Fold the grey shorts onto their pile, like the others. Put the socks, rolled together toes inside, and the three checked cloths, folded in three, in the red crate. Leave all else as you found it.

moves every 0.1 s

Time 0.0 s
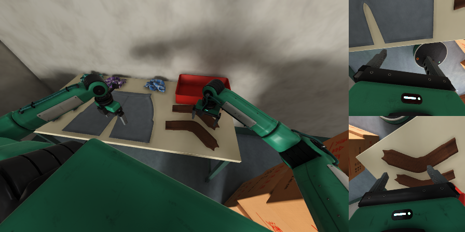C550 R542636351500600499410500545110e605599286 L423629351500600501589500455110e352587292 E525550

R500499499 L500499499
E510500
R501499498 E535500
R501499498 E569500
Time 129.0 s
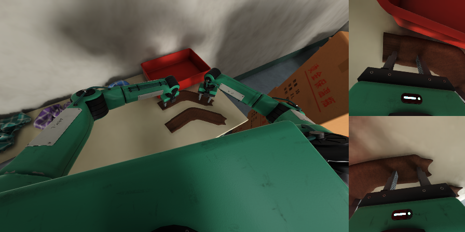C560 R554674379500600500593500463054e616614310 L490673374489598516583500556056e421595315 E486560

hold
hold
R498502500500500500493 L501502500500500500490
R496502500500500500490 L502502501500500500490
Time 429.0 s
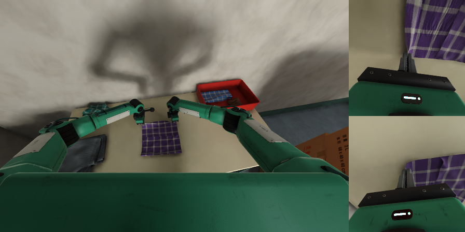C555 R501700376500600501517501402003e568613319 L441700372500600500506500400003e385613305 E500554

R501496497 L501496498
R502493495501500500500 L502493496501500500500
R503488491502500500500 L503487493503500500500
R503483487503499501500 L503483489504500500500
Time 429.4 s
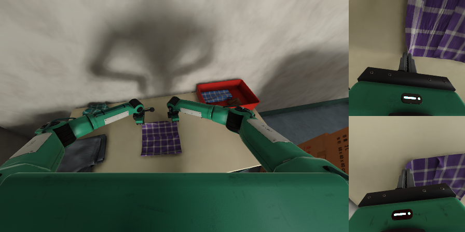C555 R501698374500600502517502402003e571612319 L442697370500600502506502400003e383612304 E500554

R503480483504499501500 L502480484504500500500
R503479480505499501500 L502479481505500500500
R503481478506498500500 L502480478506500500500
R503484476506498500500 L502483476506500501500
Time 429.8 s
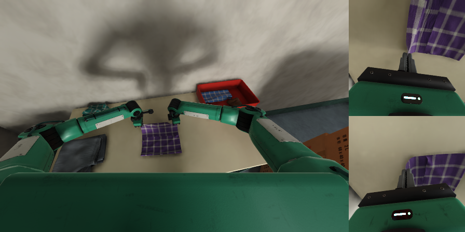C555 R502689365500599511520511403003e581610319 L442688362500599511506511401003e374609299 E500554

R503487474506498500500 L502487475506500501500
R503489473506498501500 L502490473506500501500
R503492472506499501500 L502492472506500500500
R503495472506499500500 L502494472506500500500
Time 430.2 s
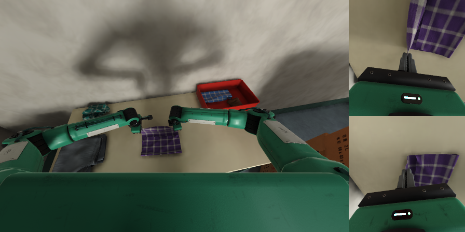C555 R503685354499598520522520404003e589610316 L442684351499598520506520402003e367608292 E500554

R502499471506498500500e509503495 L502499471506500501500
R502503471506498500500 L503503471506501501500
R503507472506499500500 L503507472506500501500
R503509474506499500500 L502510474506500500500
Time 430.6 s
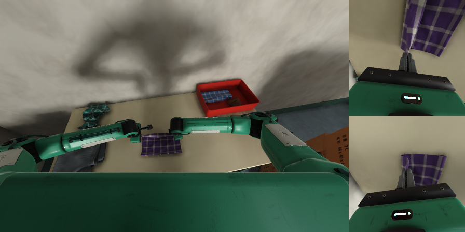C555 R504687342499596529524528407003e593613313 L443686339498596529505529404003e363609285 E500554

R503513475505499500500 L502513475505500500500
R502515477504499500500e502511491 L503516476505500501500
R502519479504499500500e500511492 L503519479504500501500
R502521482504498500500e499512491 L502522481503500500500e502509492
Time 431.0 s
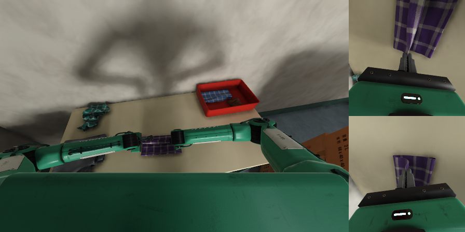C555 R504694333499594535526534410003e594618309 L444694330498594535505535406003e362613279 E500554

R501522484e498512491 L501521485503500500500
R501519489e498510492 L501518489
R501514493501500501500e498507494 L501514492
R501508496 L501508496
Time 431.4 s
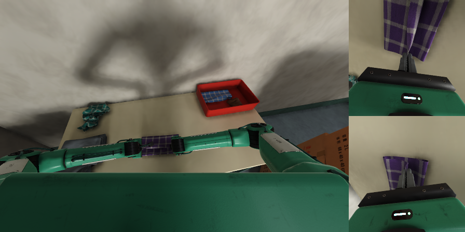C555 R504702329498593537527536411003e593623306 L444702326498593537505537407003e363617277 E500554

R501504498501500500500 L501503498
hold
hold
hold
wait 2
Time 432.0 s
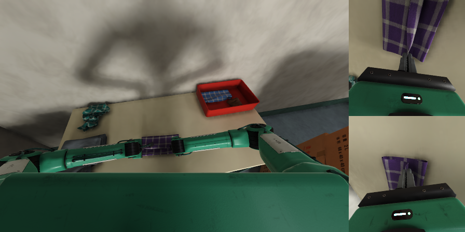C555 R504703329498593537527536411003e593623305 L444702325498593537505537407003e364617277 E500554

R500499497494501500510 L501500497495500500510
R500500495488501500521 L502501496489500499521
R500501495486501499500 L502500496486500499500
R501501495486501499510 L501500495486500499511
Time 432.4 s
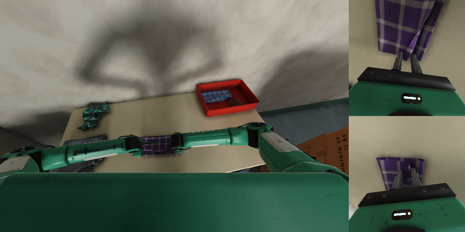C555 R504703327499598521525521406033e593623306 L444703324499598521505521402033e364616279 E500554

R501500495486501499500 L501499494486500499500
R501498495486500499511e496494507 L502499495486500499511
R501499495486500499500 L502499495486500499500
R500499495486500499507 L501499495486500499507
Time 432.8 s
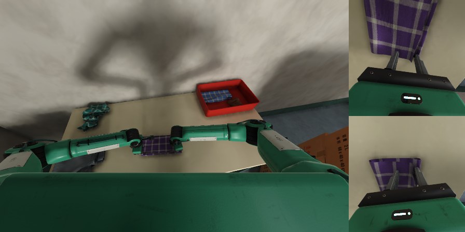C555 R504703326500600500525500403051e591621309 L444703322500600500505500400052e366615284 E500554

R501501495486500499500 L500500496486500499500
R501501497487500499500 L500501497487500499500
R501501498492500500500 L502500498492500500500
L501499499497500500500
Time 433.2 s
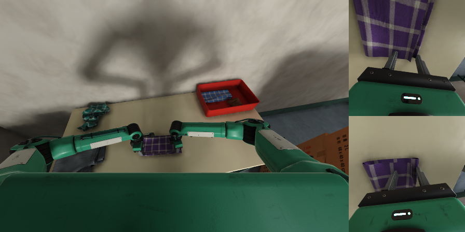C555 R504704325500599485525485404052e589621309 L445703321501599485505485401052e369615287 E500554

hold
hold
hold
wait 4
R501500500
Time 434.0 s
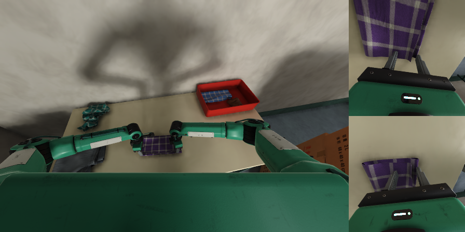C555 R504704325500599485525486404052e589621309 L444703321501599485505485401052e368615287 E500554

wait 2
R501499499
hold
R501498498501500499500 L502498499501500500500
R500495498502500500500 L503495498502500500500
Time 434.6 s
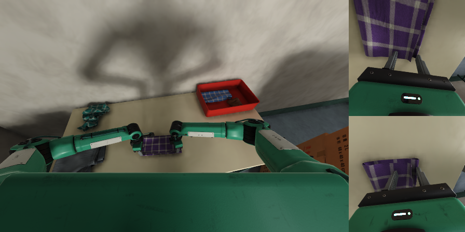C555 R504704325501599486525486404052e589621309 L444703321501599485505485401052e368615287 E500554

R499493497504501500504 L505493497504500501504
R499492495506502500500 L508492496506500501500
R498493493507502501500 L515493495508500501500
R498497493508502501500 L521497495509500501500
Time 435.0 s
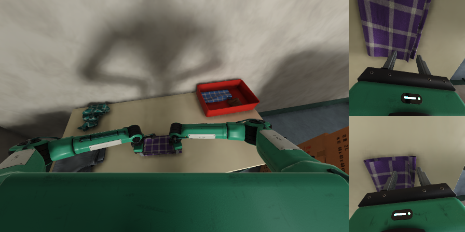C555 R503701323500600493523494403056e590621309 L448700320500600494505494400056e368615286 E500554

R499501494507502501500 L521500495507500500500
R499503496505501500500 L514503497505500500500
R500508498503500500503e498501500 L507508499504500500503
R500514499502500500500 L503515499
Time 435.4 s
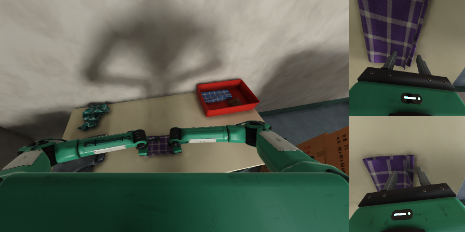C555 R502703322500600501521501402059e590622308 L454702319500600503505503400057e371619286 E500554

R500516499 L501516499
R500513499 L500512499
R501507499 L500507499
hold
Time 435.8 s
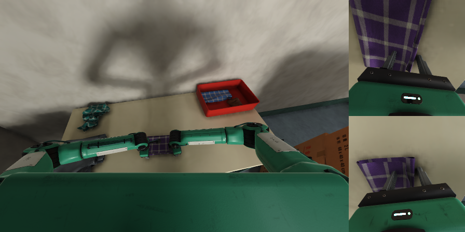C555 R502708322500600502521502402059e589624307 L454707319500600503505503400059e373621286 E500554

hold
hold
hold
R501502500499500500491 L500502500499500501491
R501502502499500500483 L500502502499500500483
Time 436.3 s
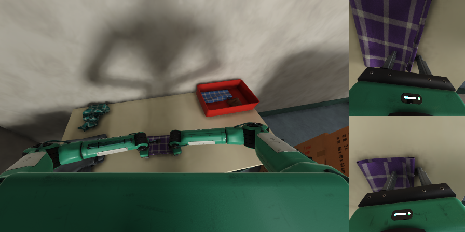C555 R502708322500600503521503402058e589624307 L454707320500600504505504400051e373621286 E500554

R501502503 L500502502499500500500
R501502502499500500490 L500502502499500500490
R501502503 L499502503e502498506
R501502503499500500490 L499502503499500500490
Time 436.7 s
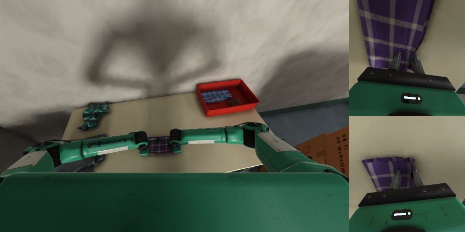C555 R502708324500600503521503402032e589624308 L454707321500600504505504400032e373621287 E500554

R501502504499500500490 L499502504499500500490
R502502503500500500491 L499502503500500500490
R502502503 L499502503500500500490
R502502503499500499492 L499502503500500501492
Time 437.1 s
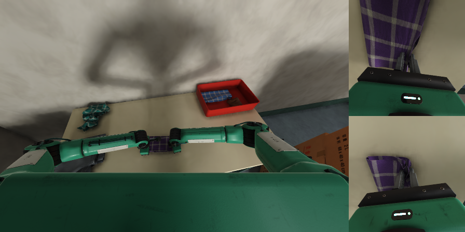C555 R502708325499600503521503402015e589623308 L454707323500600503505503400016e374620288 E500554

R501502504499500499492 L499502504
R501502504 L498503504499500500495
R501502504 L498503504499500500495
R501502504 L498504503
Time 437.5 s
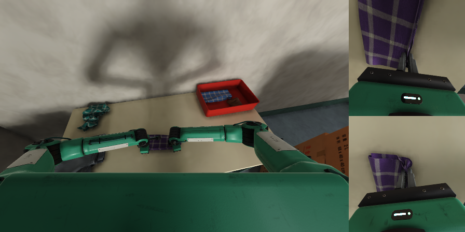C555 R502708327500600502522502402006e588623309 L454706325501600503505503400008e374620289 E500554

hold
hold
hold
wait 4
R502498501501503500500 L499500501
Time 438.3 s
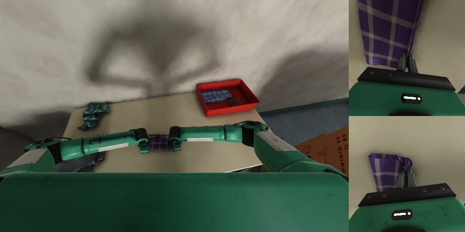C555 R502708328500600502522502402006e587623309 L454706325501600503505503400008e374620289 E500554

R502493502501504500500 L499495501
R501484504501504500500 L498486503
R500475506501504500500e504488508 L499478505
R500469510 L499470510
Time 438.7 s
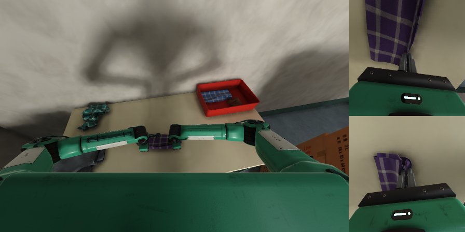C555 R502701329500600503516503401005e589620309 L454701326500600503505503400003e373617289 E500554

R500467513 L499466513
R500467516 L499466516
R500468517 L499467518
R500468519 L499468518
